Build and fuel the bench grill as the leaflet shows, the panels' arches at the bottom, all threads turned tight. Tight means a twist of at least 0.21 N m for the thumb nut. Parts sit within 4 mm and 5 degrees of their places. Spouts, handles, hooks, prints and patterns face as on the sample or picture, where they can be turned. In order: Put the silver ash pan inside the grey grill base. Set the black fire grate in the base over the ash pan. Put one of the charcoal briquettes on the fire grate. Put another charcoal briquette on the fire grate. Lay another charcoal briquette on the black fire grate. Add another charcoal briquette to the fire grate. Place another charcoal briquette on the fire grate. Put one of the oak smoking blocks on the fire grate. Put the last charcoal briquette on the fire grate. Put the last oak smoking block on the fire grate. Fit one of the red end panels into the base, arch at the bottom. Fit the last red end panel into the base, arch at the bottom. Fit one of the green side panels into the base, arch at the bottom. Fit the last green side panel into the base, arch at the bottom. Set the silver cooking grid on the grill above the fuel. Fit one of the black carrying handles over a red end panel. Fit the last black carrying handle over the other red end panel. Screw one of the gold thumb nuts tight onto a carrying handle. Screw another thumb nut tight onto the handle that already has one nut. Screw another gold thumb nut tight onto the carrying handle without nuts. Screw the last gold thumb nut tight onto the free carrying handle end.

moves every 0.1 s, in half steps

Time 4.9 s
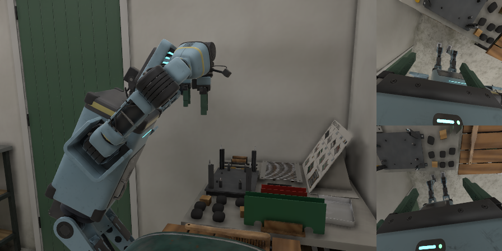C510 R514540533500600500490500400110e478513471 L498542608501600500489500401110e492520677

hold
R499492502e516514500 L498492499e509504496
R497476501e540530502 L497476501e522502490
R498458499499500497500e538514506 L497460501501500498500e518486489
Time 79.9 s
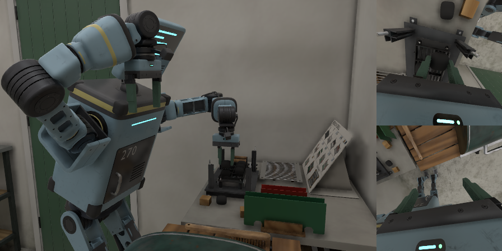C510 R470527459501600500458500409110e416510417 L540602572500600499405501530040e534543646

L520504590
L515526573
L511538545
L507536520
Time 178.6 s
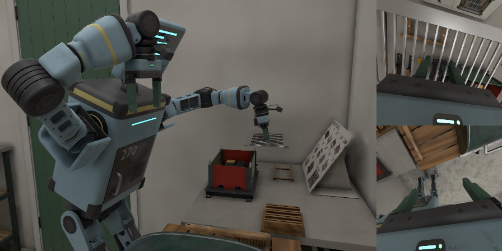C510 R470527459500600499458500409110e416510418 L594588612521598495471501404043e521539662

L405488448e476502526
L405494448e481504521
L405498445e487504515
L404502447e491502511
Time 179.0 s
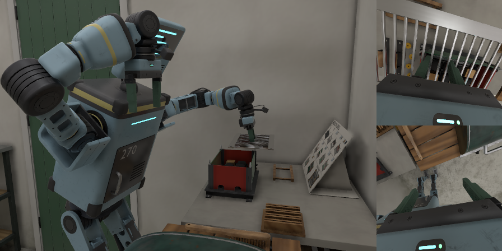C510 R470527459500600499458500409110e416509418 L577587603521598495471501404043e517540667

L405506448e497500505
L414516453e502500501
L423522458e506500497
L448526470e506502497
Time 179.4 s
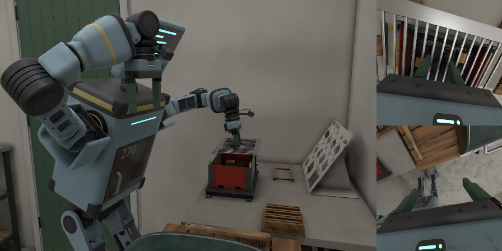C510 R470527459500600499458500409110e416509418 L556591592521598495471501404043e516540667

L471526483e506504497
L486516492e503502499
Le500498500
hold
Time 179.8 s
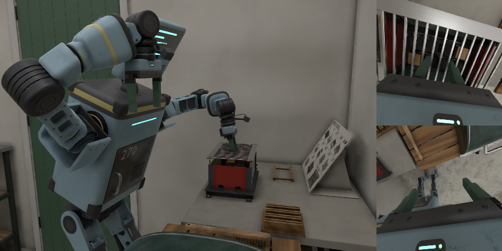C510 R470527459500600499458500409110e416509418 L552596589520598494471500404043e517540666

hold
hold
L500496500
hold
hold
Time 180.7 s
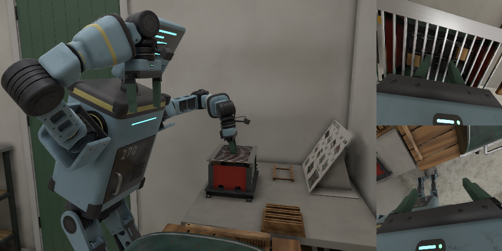C510 R470527459500600499458500409110e416509418 L552599590520598494471500404043e517541666

L498504499
hold
hold
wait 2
L498502499
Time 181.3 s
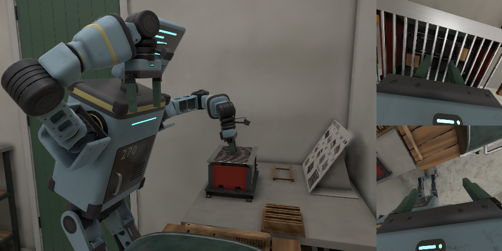C510 R470527459500600499458500409110e416509418 L552599589520598494471500404043e517541666

L498508499
L498512499
L498508499
L498504499
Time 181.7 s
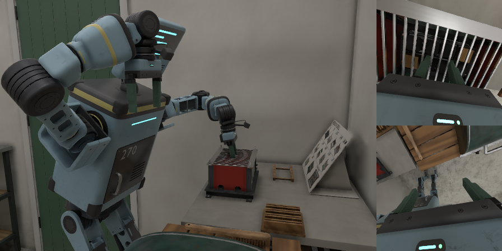C510 R470527459500600499458500409110e416509418 L552603589520598494471500404044e518542666

hold
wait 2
L500504500500500500510
L500504500500500500505
L499502502
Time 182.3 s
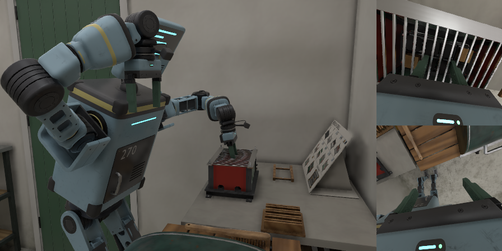C510 R470527459500600499458500409110e416509418 L552603589521598494471500404049e518542666

hold
L500494500
L500484500
L501474503
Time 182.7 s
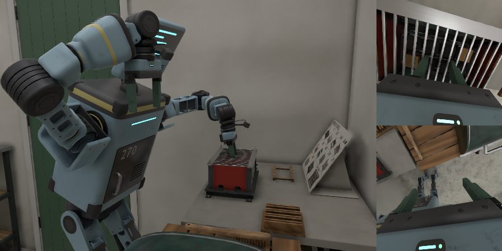C510 R470527459500600499458500409110e416509418 L552601589520598494471500404048e518542666

L500468507
L505470524501500503500
L513476549500500504500
L520486574500500507486
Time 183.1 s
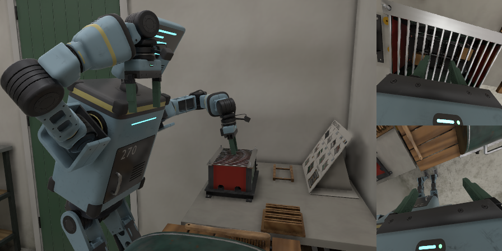C510 R470527458500600500458500409110e416509418 L554595595519598494470500404048e514543670

L523494592502498508500
L526496600504500509500
L525498604504500509500
L527498605504500509500
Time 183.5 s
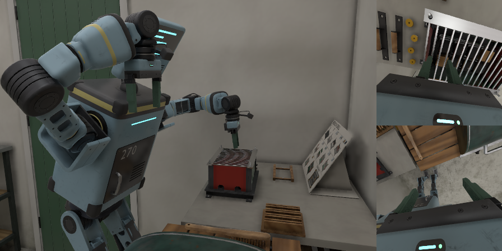C510 R470527459500600500458500409110e416509418 L559594616512599496471500404034e503548677

L525502604504500509500
L525508604504500509500e472520512
L527518601502500508500e479518509
L526532596502500508514e484514504
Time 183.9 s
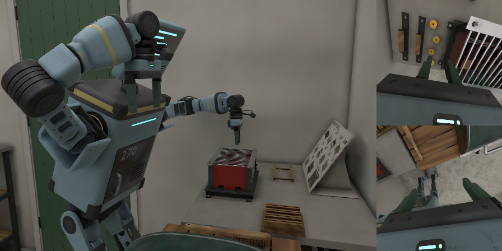C510 R470528459500600500458500409110e416510418 L564596635506600497471499404034e497552680

L523548589503498506500e489510503
L518568573504500505496
L512580548502500504500
L507574527
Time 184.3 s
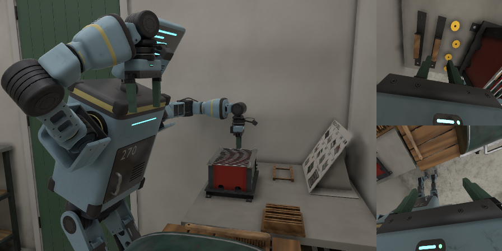C510 R470527459500600499458500409110e416510418 L568607652501600499471499404039e496554681

L505556512
L502534504
L500516500
hold
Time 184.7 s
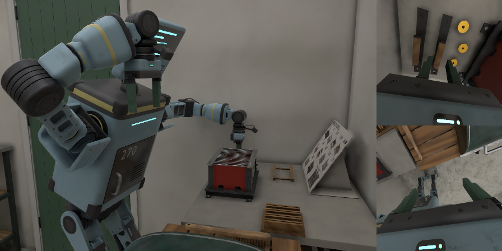C510 R470527459500600499458500409110e416510418 L569618655501600499471499404034e496554681

hold
hold
hold
L500510500502500501500
L502524501
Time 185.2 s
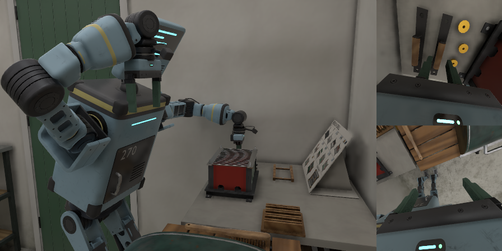C510 R470527459501600499458500409110e416510418 L569620655500600500471500404034e496554681

L502536501
L502542501
L499534502
L500522500
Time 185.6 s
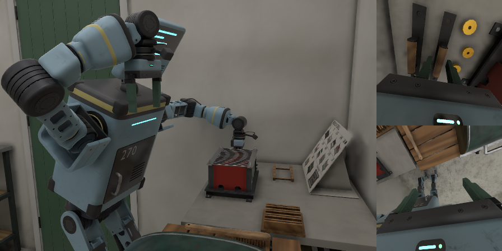C510 R470527459500600499458500409110e416510418 L569627655500600500471500404034e498553680

L500510500
L500504500
hold
L500500500500500500466
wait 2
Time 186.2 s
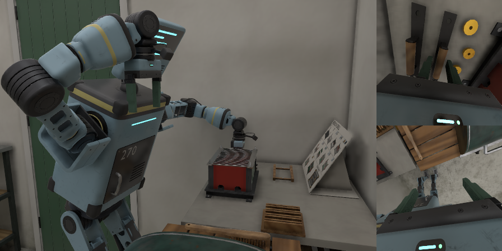C510 R470527459500600499458500409110e416510418 L570628655500600500471500404034e499553680

hold
hold
hold
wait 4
L500490500
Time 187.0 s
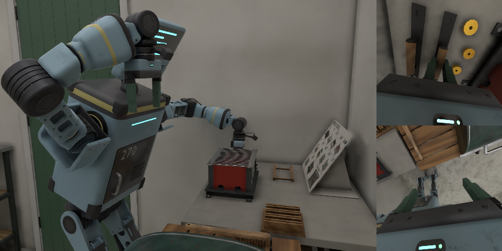C510 R470527459500600499458500409110e416510418 L570628655500600500471500404017e499553680

L498478499
L500456496
L499436490
L496418479
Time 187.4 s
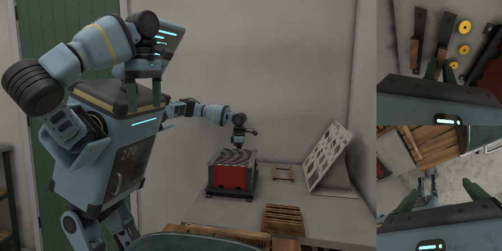C510 R470527459500600499458500409110e416510418 L569620654500600500471500404017e497553680

L491412467
L490412453
L487418442
L486422432
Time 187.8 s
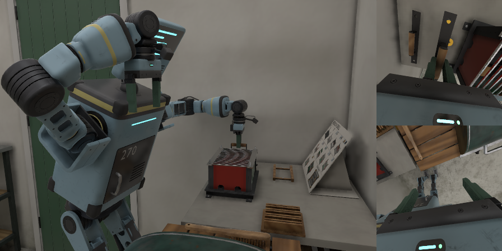C510 R470527459500600499458500409110e416510418 L567601645501600500471500404017e498552680

L485426429501500498500
L485432429
L484438431
L486458439
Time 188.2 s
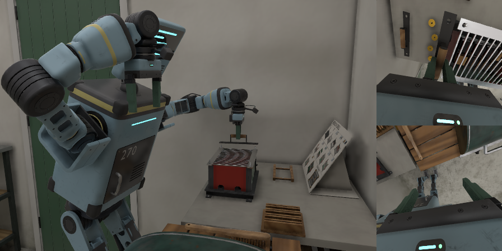C510 R470527459500600499458500409110e416510418 L564588632502600501471501404017e504548677

L489480450500502500500
L493504468
L496518484
L499518495
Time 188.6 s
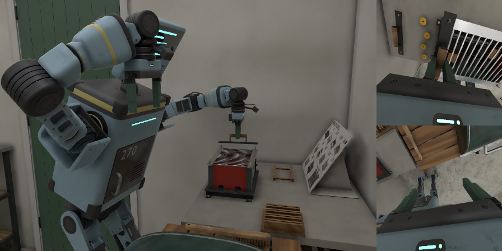C510 R470527459500600499458500409110e416510418 L562586622501600501470501404017e507546675

hold
hold
hold
hold
L501508498
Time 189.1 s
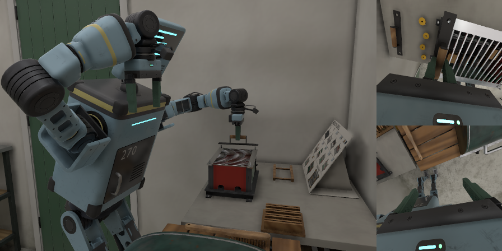C510 R470527459500600499458500409110e416510418 L562587622502600501470501405017e507546675

L499514497
L499518497
L501514498
L500508500
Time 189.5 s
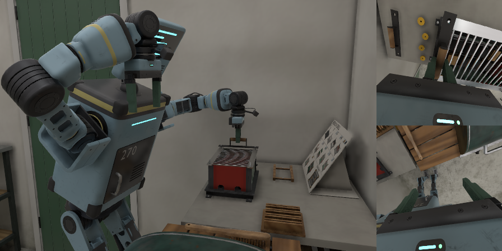C510 R470527459500600499458500409110e416510418 L562591622502600501470501404017e506547675

L498502499
L498500499
hold
L500500500
L500504500
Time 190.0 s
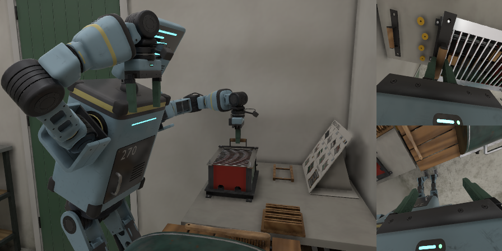C510 R470527459500600499458500409110e416510418 L562591622502600501470501405017e506547675

L500508500
L500510500502500501500
L498508499
hold
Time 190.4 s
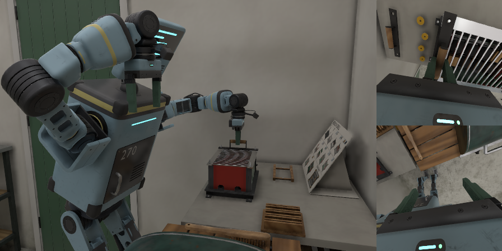C510 R470527459501600499458500409110e416510418 L562593622501600501470502404017e507547675

L500502500
hold
hold
L500504500499500502515
hold
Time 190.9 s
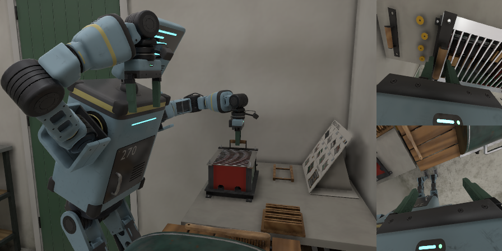C510 R470527459500600499458500409110e416510418 L562593622500600501470501404032e507547675

hold
hold
L500492500
L500482500
L500470500
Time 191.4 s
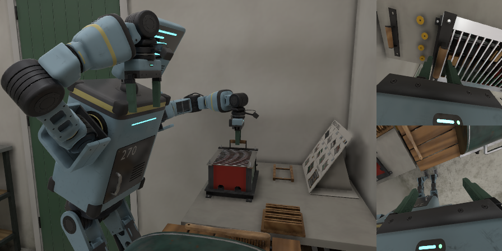C510 R470527459500600499458500409110e416510418 L562592622500600501470501405032e507547675

L501456503
L504454516503500499500
L509464540505500499500
L514482568508500498500
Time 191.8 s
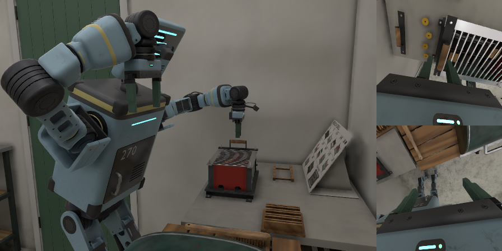C510 R470527459501600499458500409110e416510418 L563583625501600503470503405032e507546675

L521500593509500496500
L525518604511500497500
L526528607514500496500
L524538603514500496500
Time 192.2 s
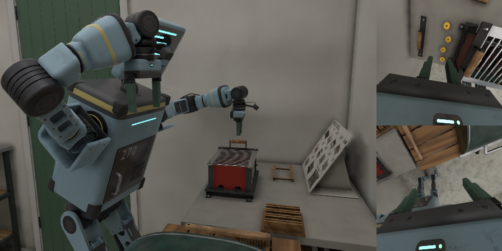C510 R470527459501600499458500409110e416510418 L568586646503599510470511405032e501549679

L522548598512500495500
L521564588509500496500
L517578574509500496500
L513588558508500498500
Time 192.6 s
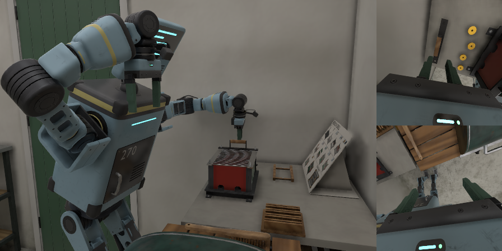C510 R470527459501600499458500409110e416510418 L572599665506598518471518406032e496551681

L509590537e495510501
L505580519e501510498
L502560508501500498500
L503534502
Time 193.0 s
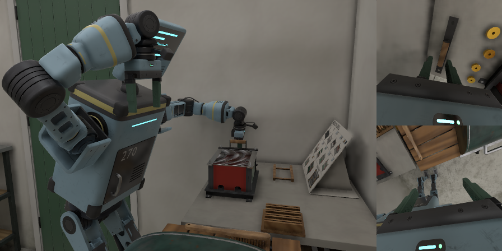C510 R470527459501600499458500409110e416510418 L574615671506598519471520407032e496553681

L500518500
hold
hold
hold
L500510500
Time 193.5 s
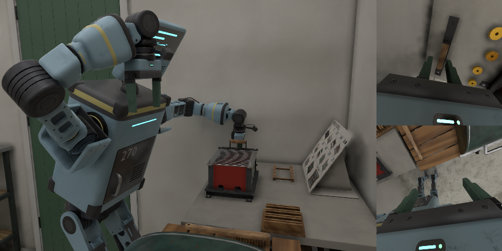C510 R470527459500600499458500409110e416510418 L574618671506598520471521407032e496553681

L501524498
L501538498
L500544500
L500536500
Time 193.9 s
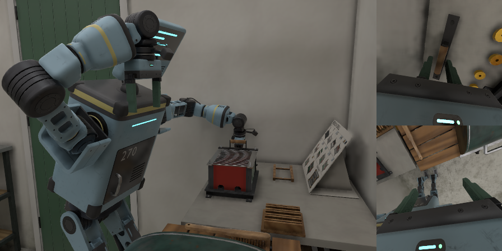C510 R470527459500600499458500409110e416510418 L574625671506598520471521407032e498553680

L500524500
hold
hold
L500500500
